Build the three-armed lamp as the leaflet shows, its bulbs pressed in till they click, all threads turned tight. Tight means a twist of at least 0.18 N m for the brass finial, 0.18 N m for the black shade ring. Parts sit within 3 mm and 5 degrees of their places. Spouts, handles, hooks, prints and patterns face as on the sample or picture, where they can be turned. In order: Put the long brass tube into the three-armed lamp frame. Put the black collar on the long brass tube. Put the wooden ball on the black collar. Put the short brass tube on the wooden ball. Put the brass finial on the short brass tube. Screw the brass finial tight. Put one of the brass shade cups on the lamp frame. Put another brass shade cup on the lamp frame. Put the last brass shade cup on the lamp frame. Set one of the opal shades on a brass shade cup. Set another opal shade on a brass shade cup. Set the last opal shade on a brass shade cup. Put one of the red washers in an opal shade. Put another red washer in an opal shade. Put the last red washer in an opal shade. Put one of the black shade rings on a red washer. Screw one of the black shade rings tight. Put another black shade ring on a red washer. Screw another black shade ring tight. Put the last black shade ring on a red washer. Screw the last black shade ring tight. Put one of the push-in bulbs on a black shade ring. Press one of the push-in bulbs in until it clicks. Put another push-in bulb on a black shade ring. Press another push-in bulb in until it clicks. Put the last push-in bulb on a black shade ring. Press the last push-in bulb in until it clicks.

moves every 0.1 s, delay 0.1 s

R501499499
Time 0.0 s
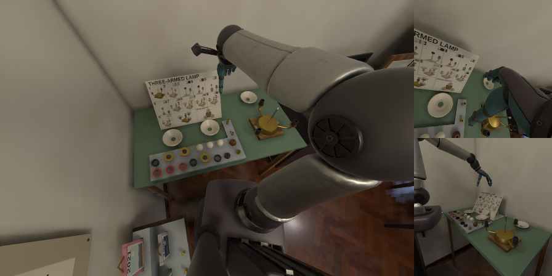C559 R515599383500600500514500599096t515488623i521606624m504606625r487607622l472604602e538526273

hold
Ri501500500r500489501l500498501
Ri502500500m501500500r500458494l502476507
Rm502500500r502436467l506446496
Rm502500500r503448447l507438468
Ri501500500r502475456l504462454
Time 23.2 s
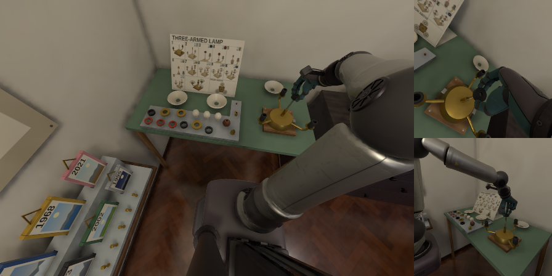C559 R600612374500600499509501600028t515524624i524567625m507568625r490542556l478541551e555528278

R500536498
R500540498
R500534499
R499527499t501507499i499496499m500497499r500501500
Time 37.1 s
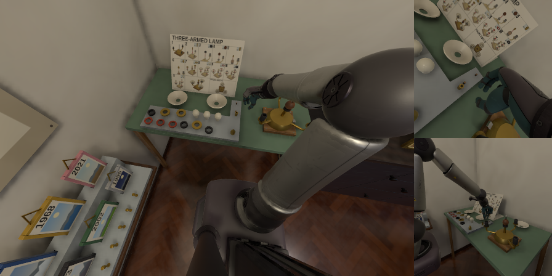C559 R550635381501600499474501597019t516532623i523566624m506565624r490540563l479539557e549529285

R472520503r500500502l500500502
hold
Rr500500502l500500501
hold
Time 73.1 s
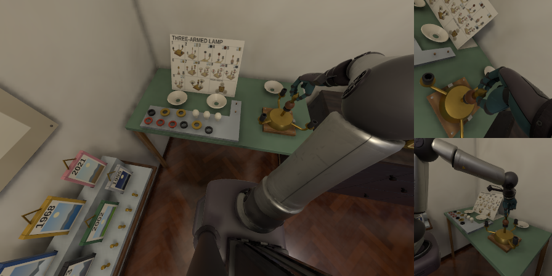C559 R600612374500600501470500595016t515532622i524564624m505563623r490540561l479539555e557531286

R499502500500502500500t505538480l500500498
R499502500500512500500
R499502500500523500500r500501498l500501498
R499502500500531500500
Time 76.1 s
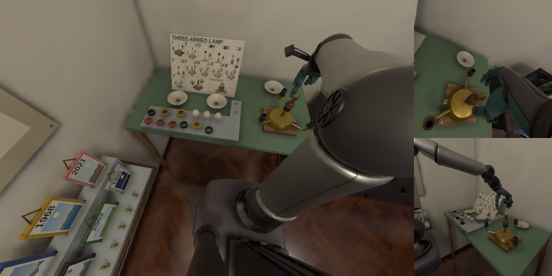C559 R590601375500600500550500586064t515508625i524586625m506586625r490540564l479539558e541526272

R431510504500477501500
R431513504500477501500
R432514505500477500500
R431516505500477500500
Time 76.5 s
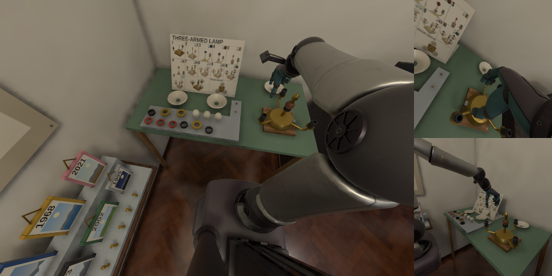C559 R567604377500600500525500597066t515506624i524587625m506587625r490540566l478539560e541526267

R432516505500478500500
R432517504500478501500
R433518504500478501500
R433519504500477501500
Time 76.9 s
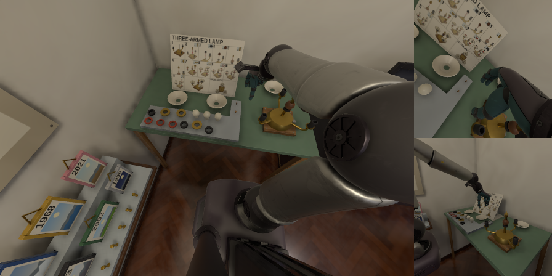C559 R543609379501600500499500600066t515506624i524587625m506587625r490540566l478539560e540526269

R433520504500477500500
R433520504500477500500
R434521504501477501500
R434522504501477501500e490506529
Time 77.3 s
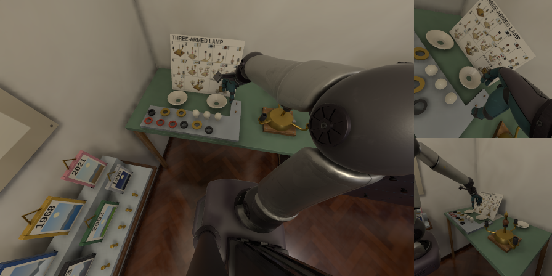C559 R520616380501600500472501596066t515506624i524587625m506587625r490540566l478539560e539527275

R435523504500478501500
R435523505500478500500
R435525504500478500500
R436526504500477501500
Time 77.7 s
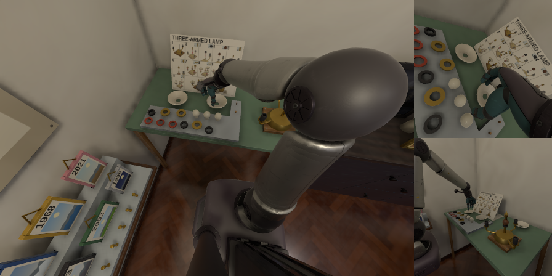C559 R498624382501600500448500585066t515506624i524587625m506587625r490540566l478539560e535529286

R437528504500477501500
R439530504500479501500
R442532504501482501500
R452530502501488501500
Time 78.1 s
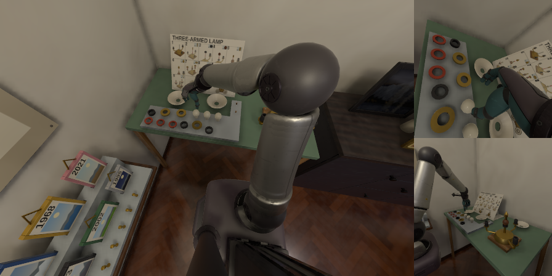C559 R476634383501600500427501568066t515506624i524587625m506587625r490540566l478539560e531535300

R464525501
R480515500
R491507500
hold
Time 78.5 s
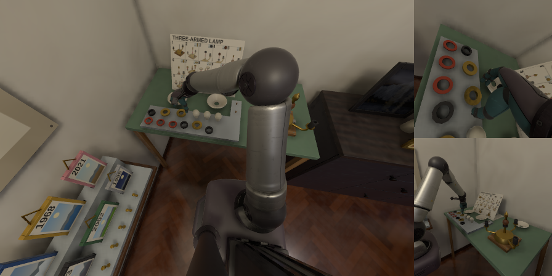C559 R462643384500600500420500560066t515506624i524587625m506587625r490540566l478539560e526541309

hold
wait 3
R502499499
R502498499
hold
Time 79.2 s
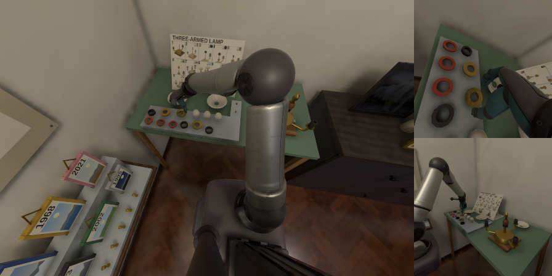C559 R461644384500600500420500560066t515506624i524587625m506587625r490540566l478539560e526542310

hold
hold
R502506499
R502514499
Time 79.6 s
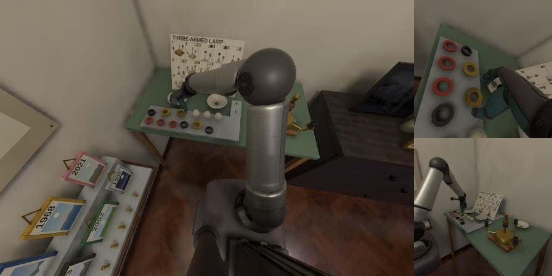C559 R461643384500600500420500560066t515506624i524587625m506587625r490540566l478539560e526542309

R502519499
R501518499
R501515499
R501512499500500500500t500505500i500494500m500495500
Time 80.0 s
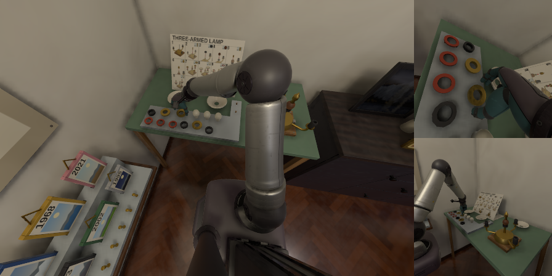C559 R462650384500600500420500560066t515506624i524587625m506587625r490540566l478539560e526544312

R501509499
R501506499t500505500i500494500m500495500
Rt500504500i500495500m500495500
Rt500504500i500495500m500495500
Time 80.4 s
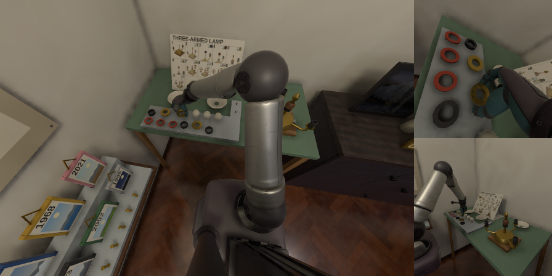C559 R462653384500600500420500560056t515511624i524581625m506582625r490540566l478539560e526545314

Rt500504500i500495500m500495500
R500499499t500499500i499500500m500495500
Rt500503500i500499500m500499500
Rt501508499i500497500m500498499r500500498l501501498
Rt501514499i500495500m500497499r500500497
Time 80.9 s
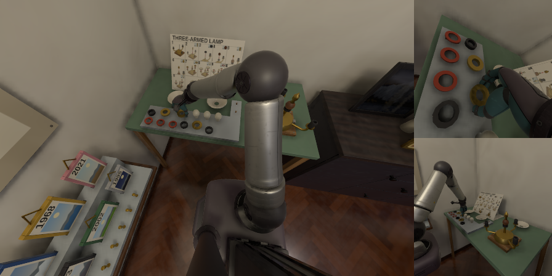C559 R462653384500600500420500560051t515512625i524578625m506578625r490540566l478539560e526546315

Rm500496499l501501497
Rt500512499i499493499m500493499r500500497
R501498499i499492499r500500497l500500498
R501492499l500500498
R502483499i499493499r500500497l500500498
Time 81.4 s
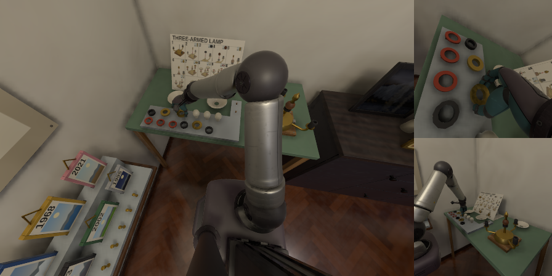C559 R462653384500600500420500560049t515514624i524578625m506578625r490541562l479540556e526546315

R508471501500503500500
R517463502500506500500r500501497l500501498
R532458504500509500500
R546459505500511500500e512480470
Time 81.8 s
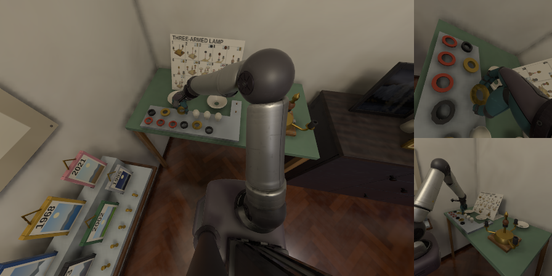C559 R464645385500600500422500562049t515514625i524577625m506578625r490541559l479540554e527542310

R557464508500512500500r500501498l500501498
R562469509500512500500
R564474509500512500500
R565477509500512500500t501513498r499501499
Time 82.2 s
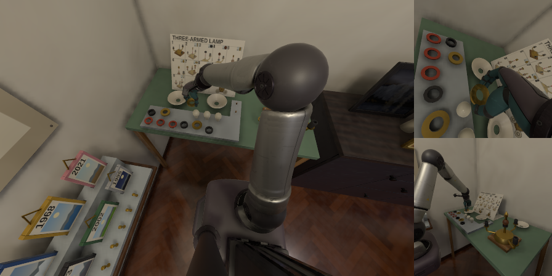C559 R481633388500600500431500572049t515514625i524577625m506578625r490542557l478542552e532535300

R566480509500512500500
R567482510500512500500
R567484510500512499500
R567485510500512500500
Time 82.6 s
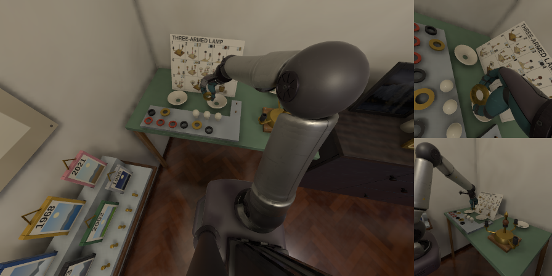C559 R503626391500600500442500581049t515514624i524577625m506578625r489543556l478542551e538532294

R567486510500513500500
R568487509500513500500
R568489509500512499500
R569490510500512499500
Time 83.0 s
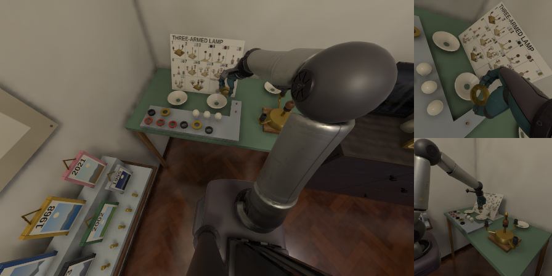C559 R525621395500600500455500589049t515514624i524577625m506578625r489543556l478542551e543531292

R568491510500512500500
R569492510500512500500e509504509
R568493509500512500500
R568494510500512499500
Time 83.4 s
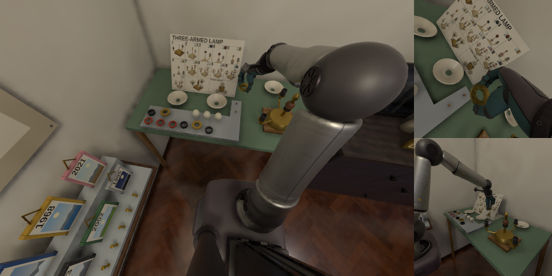C559 R548618399500600500468500595049t515514624i524577625m506578625r489543556l478542551e547532294

R568496510500513500500
R569497510500513500500
R569499509500512500500
R569500509500512499500
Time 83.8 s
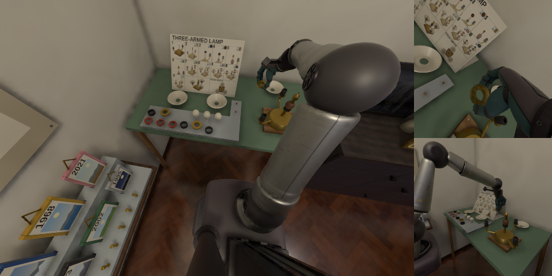C559 R572617403500600500482500598049t515514624i524577625m506578625r489543556l478542551e551535299

R568503509501511499500
R565505509501510500500
R555509508
R542509506500503500500
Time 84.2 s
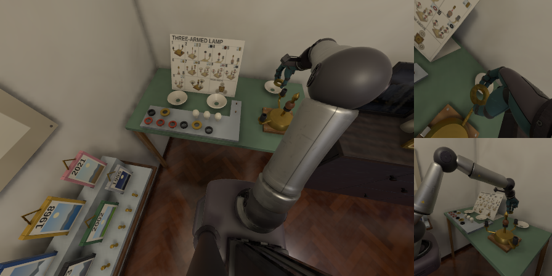C559 R595618406500600500495500600049t515514624i524577625m506578625r489543556l478542551e558540305

R524507503
R511503501
hold
hold
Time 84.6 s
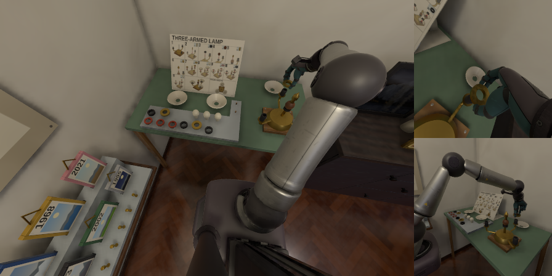C559 R605621408500600500498500600049t515514624i524577625m506578625r489543556l478542551e564544309

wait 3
R499499499
hold
hold
R498508497
R498517496
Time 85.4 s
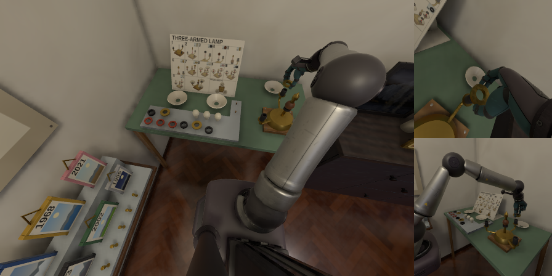C559 R606621408500600500498500600049t515514624i524577625m506578625r489543556l478542551e564544309

R498522496
R500520497
R500519498
R500520499t502512499
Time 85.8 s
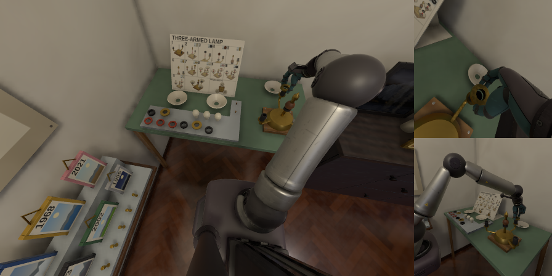C559 R605627407500600500498500600049t515514624i524577625m506578625r489543556l478542551e565544310

R499521499
R499519499t501509499i499495499m500495499
R499514499t500503500i500498500m500499500
R499509499t500499500i500501500m500501500
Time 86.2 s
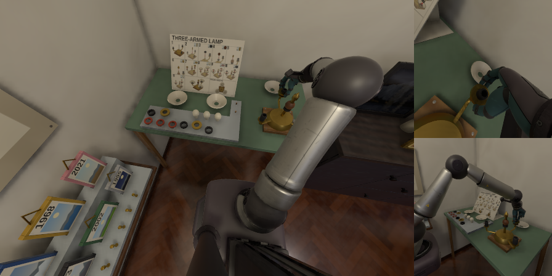C559 R605634407500600500498500600049t515513624i524577625m506578625r489543556l478542551e566546311

Rt500497500i500503500m500504500
R500501499t500495500i500505500m500505500
Ri500506500m500506500r500500503l501498502
Rt500498500m500503500r500499504l500499503
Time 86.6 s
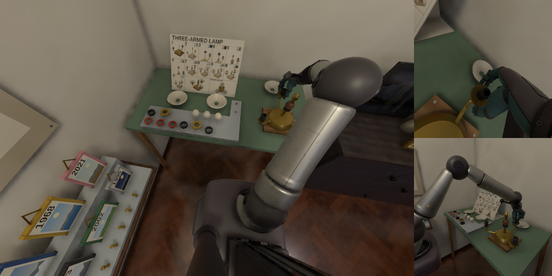C559 R605636407500600500498500600057t515509624i524581625m506582625r489543556l478542551e567547312

Rt500501500r501498507l501498506
Rt500501500r500499504
R500492499r500501504l500500503
R499478499r500500502l500500502
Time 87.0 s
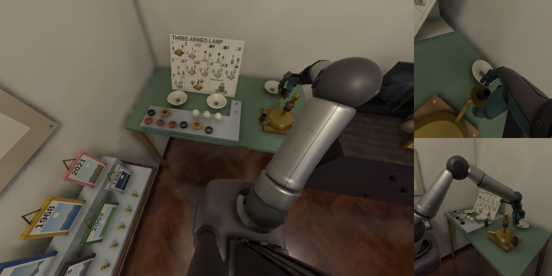C559 R605636407500600500498500600060t515509624i524584625m506584625r490541563l479539557e567547312

R488469498500498500500t500497500i500503500m500503500r500500502l500500502
R468469495500494500500e480484487
R449477492500491500500r500499501e476482484
R437486491500489500500r500499501e475482483
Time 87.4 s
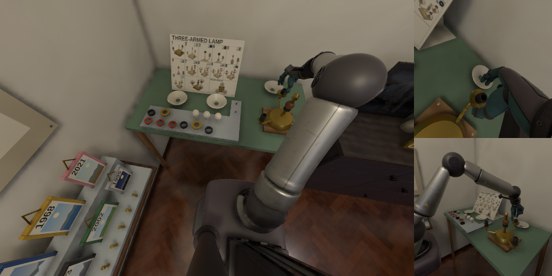C559 R599627407500600500494500600065t515507624i524587625m506587625r490541565l478539559e564544309

R433493490500488500500e477484483
R431498491500487500500r500500501
R431500491500487500500
R431502490500488500500
